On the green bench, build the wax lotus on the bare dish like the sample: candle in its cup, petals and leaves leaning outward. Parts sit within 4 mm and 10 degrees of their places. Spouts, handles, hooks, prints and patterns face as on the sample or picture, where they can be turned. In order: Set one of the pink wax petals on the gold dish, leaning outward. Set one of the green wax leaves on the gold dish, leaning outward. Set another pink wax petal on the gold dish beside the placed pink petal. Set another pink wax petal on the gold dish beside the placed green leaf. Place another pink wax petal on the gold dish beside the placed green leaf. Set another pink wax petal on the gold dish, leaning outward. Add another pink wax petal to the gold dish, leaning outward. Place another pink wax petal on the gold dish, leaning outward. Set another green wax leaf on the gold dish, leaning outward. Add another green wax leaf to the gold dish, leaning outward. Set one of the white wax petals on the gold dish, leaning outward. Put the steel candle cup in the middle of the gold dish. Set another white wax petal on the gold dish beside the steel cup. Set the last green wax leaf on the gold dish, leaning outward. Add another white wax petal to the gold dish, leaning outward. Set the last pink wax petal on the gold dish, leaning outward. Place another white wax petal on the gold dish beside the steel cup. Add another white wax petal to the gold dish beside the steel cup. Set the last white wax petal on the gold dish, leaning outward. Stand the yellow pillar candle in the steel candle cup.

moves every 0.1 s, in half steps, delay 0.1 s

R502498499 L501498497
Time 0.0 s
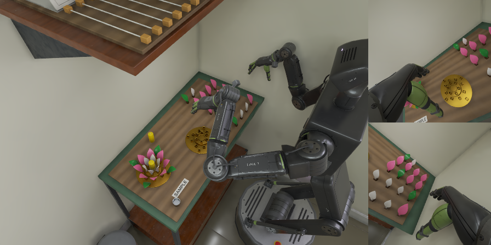C551 R595742528499600499417500556096t515488623i521606624m504606625r487607622l472604602e649753489 L516724446500600500582500442096t515512623i521394624m504394625r487393622l472396602e519705361

hold
Ri501500500r500489501l500498501
Ri502500500m501500500r500458494l502476507
Ri502500500m502500500r502437467l506446496
Rm502500500r503450448l507440468
Rl505462455
Rr501497480l501490466
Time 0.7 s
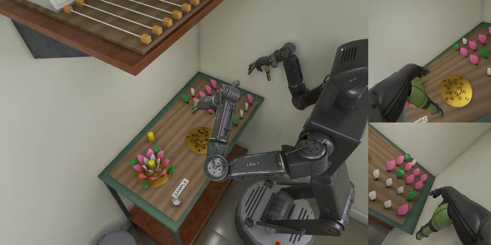C551 R595742528499600499417500556096t515488623i523605624m506606625r489542590l477549597e649753489 L516724446500600500582500442096t515512623i521394624m504394625r487393622l472396602e519705361

R501498497l500500486 L502498499
Rt500501500i500499500m500499500r500501495l500501494
R497498490t500512501i500485501m500488500e504498503 L503496496500502500500
R489496481e514496508 L501494490500508500500
R478496464t500514501i501487500m500488500e516494512 L499492482500516500500
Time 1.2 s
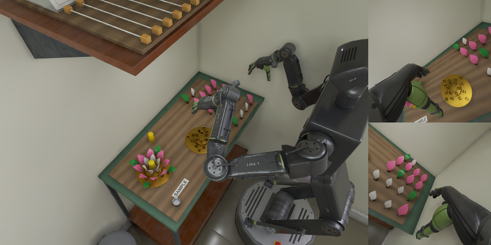C551 R594742527499600499417500556095t515491624i523600625m506603625r490540567l479539561e649753489 L517724446501600500581500442096t515512623i521394624m504394625r487393622l472396602e519704361

R463498445t500505500i501496500m500495500e512494514 L497490474500524500500
R454496432t500506500i500497500m500495500e507488521 L495488471500528500500
R451494427503500501500t500501500i500499500m500499500e502482529 L496488468502530499500
R500502500498500501500t500508500i500496500m500497500r500500499l500500499 L504500507500496500500
Rt500515500i499492500m500494500r500500497l501500497
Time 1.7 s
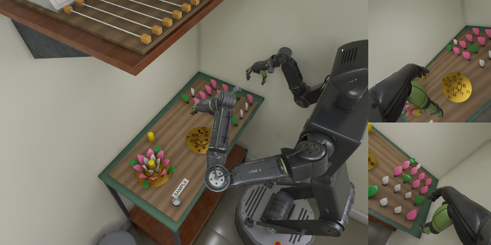C551 R588741517500600499417500556069t515505624i524588625m506590625r490540566l479539560e652752492 L515722439501600500566500425096t515512623i521394624m504394625r487393622l472396602e519703350

R503502501t501521499i499490500m500490499
Rt501517499m500489499r500500497l501501497
Rr500500497l501500497
Rt499485501i501506500m500504501r500500502l500500502
Rt499480501i501510500m500509501r500500502l500500504
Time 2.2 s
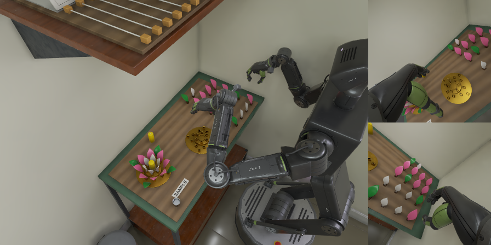C551 R588742517499600498417500556036t516527624i523577625m506578624r490540562l479539556e652752492 L516722442500600500572500431096t515512623i521394624m504394625r487393622l472396602e519704354

Rl500500503
Rr500500502
B501501502
B504503511
B508507524
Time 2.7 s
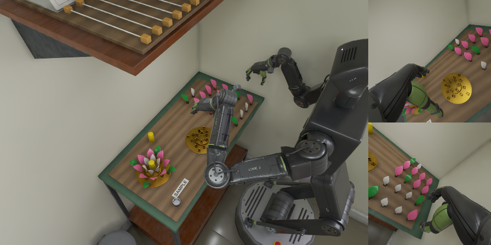C551 R587742517499600498417500556065t515507625i524587625m506587625r490540566l479539559e651752492 L516722441500600500572500431096t515512623i521394624m504394625r487393622l472396602e519704354

B513511538
B517514549
B521517559
B523520566
B524521570
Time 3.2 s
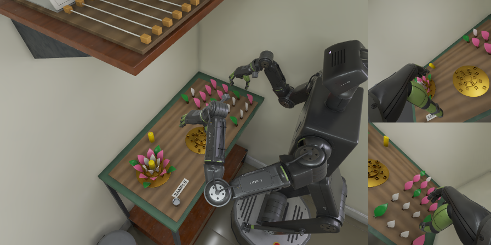C551 R559742507500600498409500542065t515507625i524587625m506587625r490540566l479539559e626752492 L500723421500600500582500443096t515512623i521394624m504394625r487393622l472396602e518704335

B524522573
B524522573
B524521570
B522519564
B519517557
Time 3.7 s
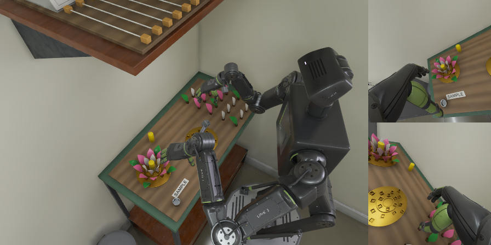C551 R515742478500600498401500516065t515507625i524587625m506587625r490540566l479539559e584752482 L482722380500600500595500467096t515512623i521394624m504394625r487393622l472396602e522704302

B516514548
B512510535
B508506523
B503503510
hold
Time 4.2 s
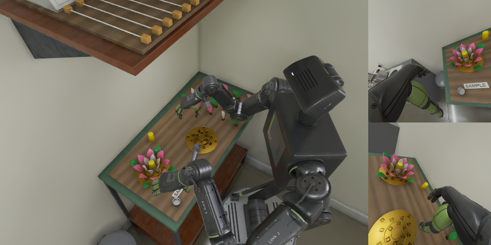C551 R493742455501600499400501499065t515507625i524587625m506587625r490540566l479539559e561752471 L477723353500600501599500483096t515512623i521394624m504394625r487393622l472396602e529704283

hold
hold
hold
hold
hold
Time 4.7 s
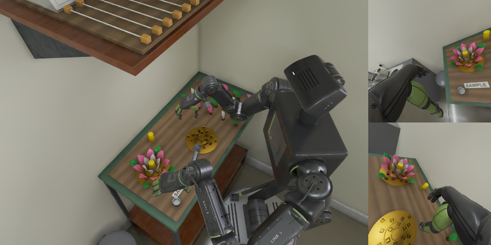C551 R493742456500600498400500499065t515507625i524587625m506587625r490540566l479539559e560752471 L477722353500600500599500484096t515512623i521394624m504394625r487393622l472396602e529704283

hold
hold
hold
R503494508500504498500t500504500i500495500m500495500e495492512 L504496496500506500500
R502490520501508494500t500511500i500488500m500488500e491484525 L507494489500512500500
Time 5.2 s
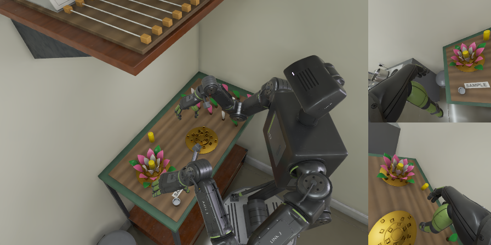C551 R493742456500600498400500499065t515507625i524587625m506587625r490540566l479539559e560752471 L477722353500600500599500484096t515512623i521394624m504394625r487393622l472396602e529704283

R504490539499512490500t500511500i500488500m500488500e495472546 L510490479500522500500
R506494555499516486500t500511500i500488500m500488500e503462565 L515486473500530500500
R508496573500518484500t500510500i500488500m500488500e516454580 L517484470502534500500
R509498587498518484500t500510500i500495500m500494500e527444587 L517486468502536500500
R509498591497518486500t500504500i500494500m500495500e533438586 L518486466500536500500
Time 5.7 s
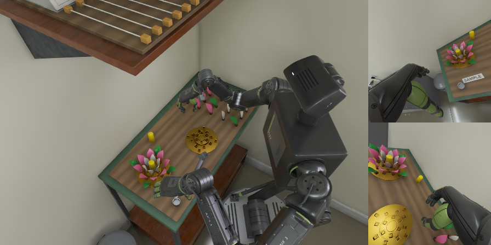C551 R494741468511599498401512511033t515521625i524570626m506570626r490540566l479539559e561743485 L479720347500600500592500462096t515512623i521394624m504394625r487393622l472396602e535702275

R509498591497520486500t500505500e536432580 L517484468500536500500
R510500594495520485500t500504499m500497499e537426572 L515486467500536500500
R511506592495518485500t500501500m500499500e538424562 L515486469500534500500
R509520591495518485500t500501500e535430550 L512490477500526500500
R509534591495518485500e523458529 L508494485500516500500
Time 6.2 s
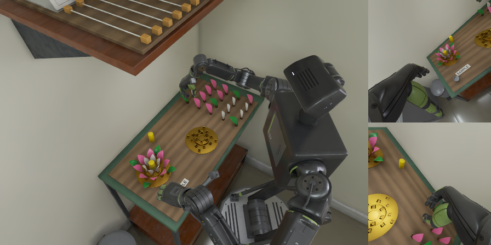C551 R497742493526596491408527528020t515529624i524564626m506564625r490540566l479539559e571724507 L483716338500600500574500433096t515512623i521394624m504394625r487393622l472396602e544700267

R511552590495518485500e511488509
R510564579495518485500e502504498 L502498496
R507570567495518485500
R505570549493518485500
R503566528493518487500
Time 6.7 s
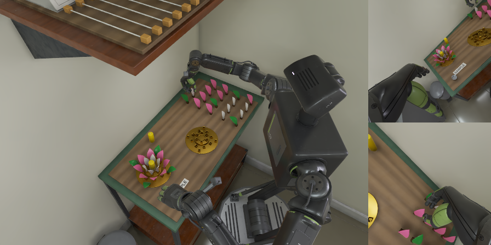C551 R499757516537591480419542542020t515529625i524564626m506565626r490540566l479539559e574720510 L484716336500600500569500428096t515512623i521394624m504394625r487393622l472396602e545700266

R501556512495514489500 L502498498
R502540502497510494500
R502524498
R502510496
hold
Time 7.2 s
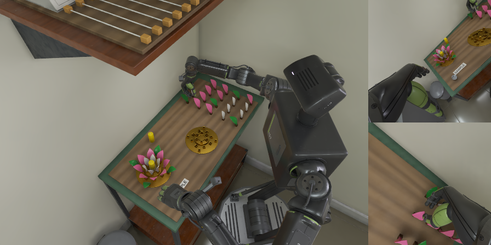C551 R499771521541586471429551548020t515529625i524564626m506565626r490540566l479539559e570723507 L484716336500600500569500428096t515512623i521394624m504394625r487393622l472396602e545700266

R502496498500500498500
hold
hold
hold
hold
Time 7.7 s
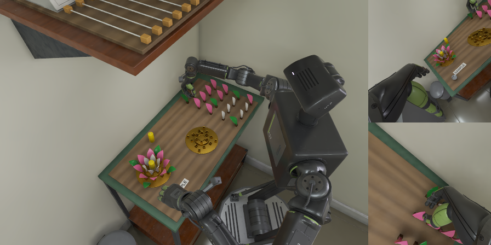C551 R499771521542586471429551548020t515529625i524564626m506565626r490540566l479539559e570724506 L484716336500600500569500428096t515512623i521394624m504394625r487393622l472396602e545700266

L504498496
R504494496 L506498497
hold
R502496498
hold
hold
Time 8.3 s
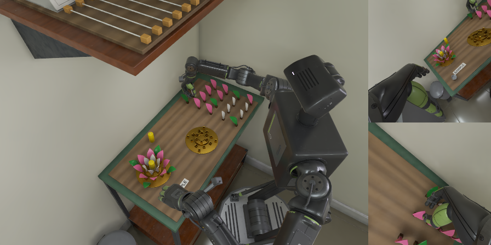C551 R500771520542586471429551548020t515529625i524564626m506565626r490540566l479539559e570723507 L485716336500600500569500428096t515512623i521394624m504394625r487393622l472396602e546700266

R511512491
R522524484502500500500
R526528481
R524524484t500506500i500494500m500494500
R519518488
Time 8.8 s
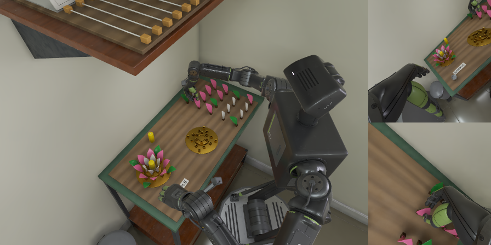C551 R504776517542586471429551549019t515530625i524564626m506564626r490540566l479539559e574725507 L485716336500600500569500428096t515512623i521394624m504394625r487393622l472396602e546700266

R515514490t500506500i500494500m500494500
Rt500506500i500494500m500494500
R502500496t500500499i500494500m500494500
Rt500500499i500493499m500494499
Rt500507498i499497499m500498499
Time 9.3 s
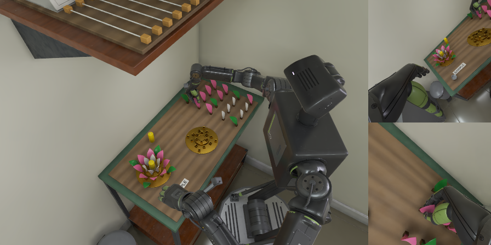C551 R506779516542586471429551549006t515534625i524555626m506555626r490540566l479539559e578727506 L485716336500600500569500428096t515512623i521394624m504394625r487393622l472396602e545700266

Rt501515496i498497498m500498498r500501498l500500499 L502498498
Rt502520494i498496498m500496497r500500497l500500497
Ri498493497m500494496
R502496500i498492497r500500497l501500497
R502492500t501516495r500500497
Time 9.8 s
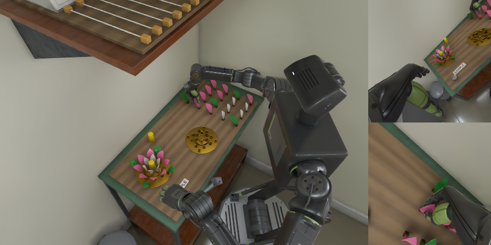C551 R506779516542586471429551549003t515537624i524555626m507555625r491540563l479539557e578727506 L485716336500600500569500428096t515512623i521394624m504394625r487393622l472396602e545700266

R502486500m499493497l501501498
R502482498r500500497l500500498
R502478498
R502474498r499501497l500500498
R501470492500494500500
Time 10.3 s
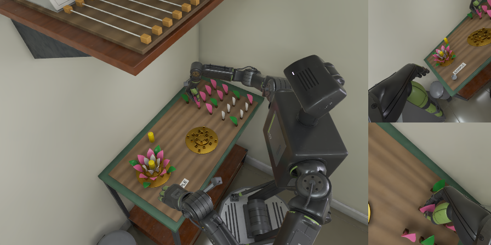C551 R506775516542586471429551549003t515537625i523556626m506556626r491540559l479539553e578726507 L485716336500600500569500428096t515512623i521394624m504394625r487393622l472396602e545700266

R500464482500486500500
R498454466500476500500r500501499l500501499
R497448449500468502500
R497462433500464502500
R496482423500462500500t502515495r500501499l500501499
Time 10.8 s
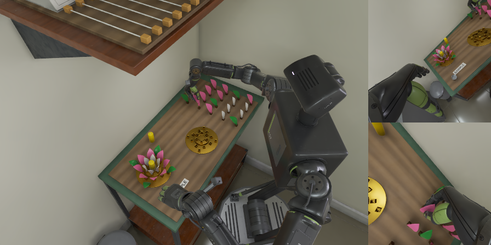C551 R505764507546586481420550533003t515537625i523556626m506556626r490541557l478541552e577723509 L485716336500600500569500428096t515512623i521394624m504394625r487393622l472396602e545700266

R494494421500462500500
R494498421500464502500
R494498419500464502500
R496496419500462502500
R496496421500462500500
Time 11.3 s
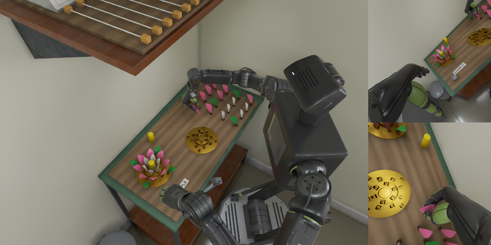C551 R504763486549587499413549503003t515537625i523556626m506555626r490542556l478542551e572726506 L485716336500600500569500428096t515512623i521394624m504394625r487393622l472396602e545700266

R496498419500464500500
R496496421500464502500
R496496421500462502500e465500486
R496498421500462502500e461498484
R498498421498464500500e460508476
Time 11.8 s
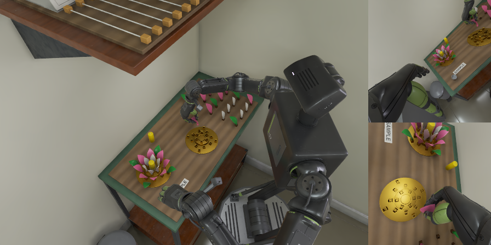C551 R502763465546587517417549471003t515537625i523556626m506555626r490542556l478542551e563729501 L485716336500600500569500428096t515512623i521394624m504394625r487393622l472396602e545700266

R498498419498464500500e456502475
R496498421500464502500e456498475
R497504429500464502500
R500512438498462500500
R501526452498462500500
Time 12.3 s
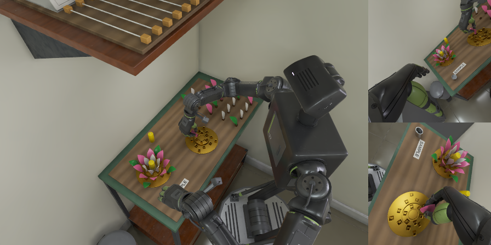C551 R501764444537588531432548444003t515537625i523556626m506555626r490542556l478542551e552730493 L485716336500600500569500428096t515512623i521394624m504394625r487393622l472396602e545700266

R501536468498466502500
R502532484498474502500
R503522494500482502500
R502510500500492500500
R502502502500498500500
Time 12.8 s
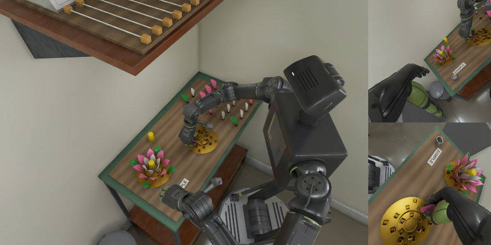C551 R501772438527588538448547428003t515537625i523556626m506555626r490542556l478542551e550733489 L485716336500600500569500428096t515512623i521394624m504394625r487393622l472396602e546700266

hold
hold
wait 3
R502500502
hold
hold
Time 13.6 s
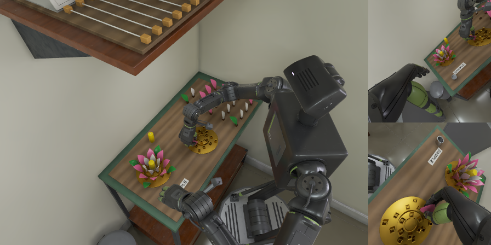C551 R501772439527588538448547428003t515537625i523556626m506555626r490542556l478542551e550733489 L485716336500600500569500428096t515512623i521394624m504394625r487393622l472396602e546700266

hold
R504498500498500500500
R506500501494500497500
R506502503494500497500
R504504502
R502506500
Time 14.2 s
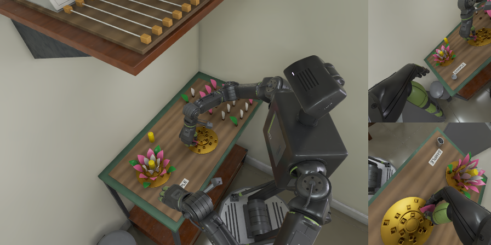C551 R501773439528589536449545427003t515537625i523556626m506555626r490542556l478542551e551733490 L485716336500600500569500428096t515512623i521394624m504394625r487393622l472396602e546700266

R500508500
R502510500
R502510500
R502510500
R502510500
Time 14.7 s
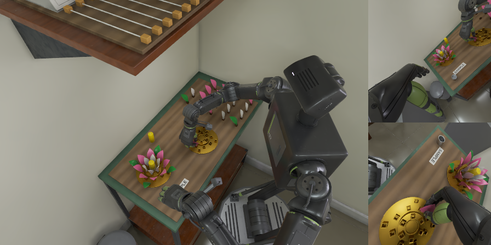C551 R501776439528589535449545427003t515537625i523556626m506556626r490542556l478542551e552734490 L485716336500600500569500428096t515512623i521394624m504394625r487393622l472396602e546700266

R502508500
hold
hold
R502496500t502512496i499493498m499494497r500501500
R500496500t501505499i500497499m500498499
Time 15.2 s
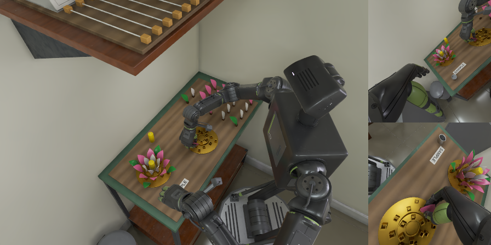C551 R501777439528589535449545427003t515537625i523556626m506555626r490542556l478542551e552734490 L485716336500600500569500428096t515512623i521394624m504394625r487393622l472396602e546700266

R500494498t500499500i500501500m500501500r500499500
R500494498t500497500i500503500m500503500r500499500
R498492496t500495500i500505500m500505500
R497488494t500493499i499508499m500507499r500498502l500499501
R493480487t500496500i500505500m500505500r500499506l501498505
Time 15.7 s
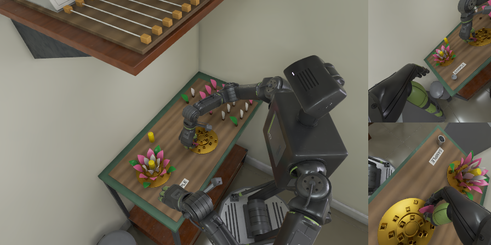C551 R501776438528589535449545427012t515533625i524560626m506560626r490542556l478541551e551734489 L485716336500600500569500428096t515512623i521394624m504394625r487393622l472396602e546700266

R488474481i500502500l500499504
R484470476r500500504l500500504
R486470480l500499504
R490468495500506500500r500500502l501499504
R498466516500514500500r500500502
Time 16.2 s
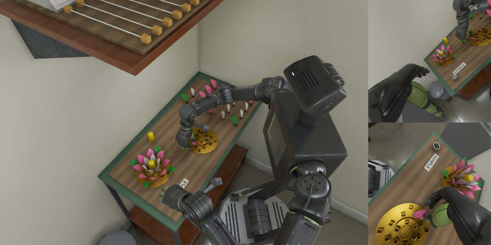C551 R497769433528589535449545427019t515530625i524563626m506564626r490540563l478539557e545733485 L484716336500600500569500428096t515512623i521394624m504394625r487393622l472396602e546700266

R502462542500522500500r500500502
R500460562502530498500i500501500m500501500r500500502e510472537
R498472578502534498500e522470544
R498488592502534498500
R500498597500534498500
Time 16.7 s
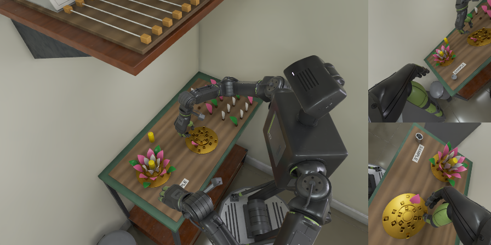C551 R496761448538588528433547443020t515530625i524564626m506565626r491540566l479539559e548727492 L485716336500600501569500428096t515512623i521394624m504394625r487393622l472396602e546700266

R500500599500536498500
R500498597502534498500
R500498597502534498500
R500498597502534498500
R500498597502534498500
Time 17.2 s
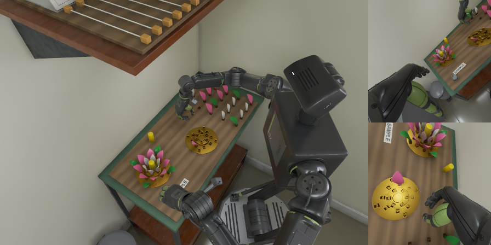C551 R495761474547587515419549469020t515530625i524564626m506565626r491540566l479539559e558721503 L485716336500600500569500428096t515512623i521394624m504394625r487393622l472396602e546700266

R500498597502534498500
R500500595500534498500
R500498597500534498500
R502498597502534498500
R502500595502534498500
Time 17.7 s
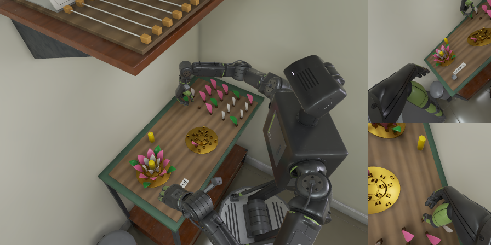C551 R495761501552586499414552498020t515530625i524564626m506565626r491540566l479539559e564716509 L485716336500600500569500428096t515512623i521394624m504394625r487393622l472396602e546700266

R500502595500534498500
R500514595500534498500
R503532591502532498500
R502550579502532498500
R502562562502534498500
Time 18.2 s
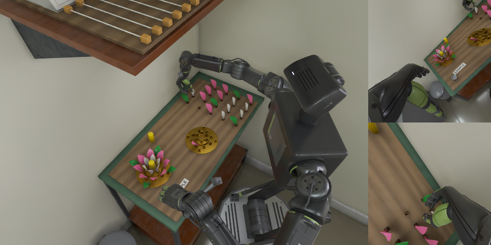C551 R494766527550585482419553526020t515530625i524564626m506565626r490540566l479539559e562713509 L485716336500600500569500428096t515512623i521394624m504394625r487393622l472396602e546700266

R502564538502532498500
R502558520502530500500
R501542508502522500500
R502524500500514500500
R500508496500506500500
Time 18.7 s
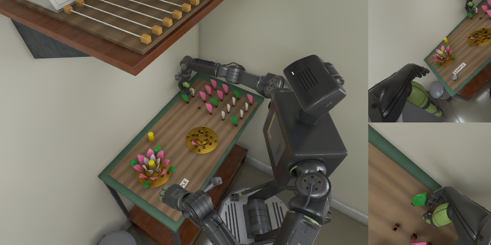C551 R494781535545584469430554546020t515530625i524564626m506565626r491540566l479539559e556717504 L485716336500600500569500428096t515512623i521394624m504394625r487393622l472396602e546700266

hold
hold
hold
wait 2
R502496496
hold
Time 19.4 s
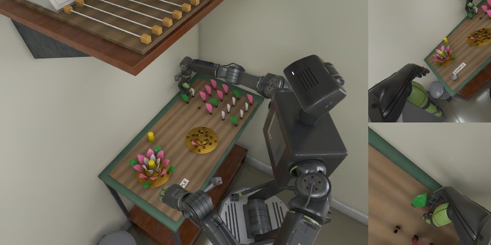C551 R494782535545584469431555547020t515530625i524564626m506565626r490540566l479539559e555717504 L485716336500600500569500428096t515512623i521394624m504394625r487393622l472396602e546700266

hold
hold
R495498485
R489500475
R485502470502500498500
R485502474t500507500i500493500m500494500
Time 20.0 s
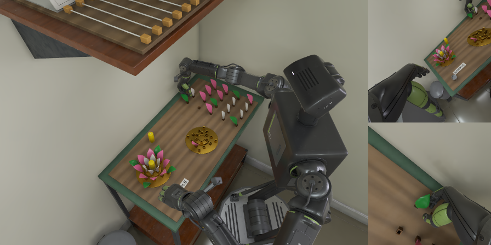C551 R493783532545584469431555547020t515530625i524564626m506565626r490540566l479539559e555718503 L485716336500600500569500428096t515512623i521394624m504394625r487393622l472396602e546700266

R486502478
R492500483t500507499i500493499m500494499
Rt500506499i500493499m500494499
Rt500501500i500494500m500495500
R502498498i499500500m500495500
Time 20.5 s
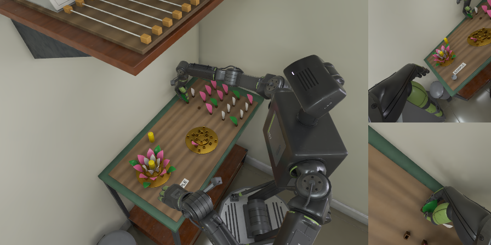C551 R489783528545584469431555548005t515536625i524556626m506557625r490540566l479539559e553719501 L485716336500600500569500428096t515512623i521394624m504394625r487393622l472396602e546700266

Ri499501499m500495500
Rt501508498i499496499m500499499
Rt502514496i499492498m500498498r500500497l500500498
Rt501510497i499494499m500499499
R502494498t501510496i499495498m500498498l501500497
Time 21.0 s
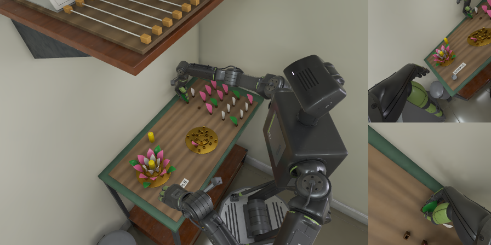C551 R489784528545584469431555548003t514536625i524554626m506554625r491540565l479539559e553719501 L485716336500600500569500428096t515512623i521394624m504394625r487393622l472396602e546700266

R502492498t502512496i499494498m500497498r500500497
R502486498l501501497
R502482498r499500497
R502478498r499500497l500500498
R502474496l500500498
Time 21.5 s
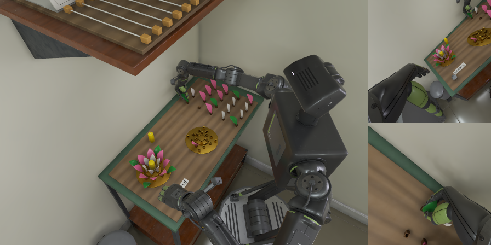C551 R489782527545584469431555548002t514537625i524554626m507554625r490540560l479540555e554719502 L485716336500600500569500428096t515512623i521394624m504394625r487393622l472396602e546700266

R501474488500498502500t502513496i498493497m499496498r500501497l500500498
R502478478500496500500t502515495i498492497m499495498l500501498
R500482458500492500500t502513496i498493497m499496498
R500486438500488502500t503512497i498494498m500497499r500501499l500501499
R502492418500488502500t503512496m500496498r500502499l500501499e520514504
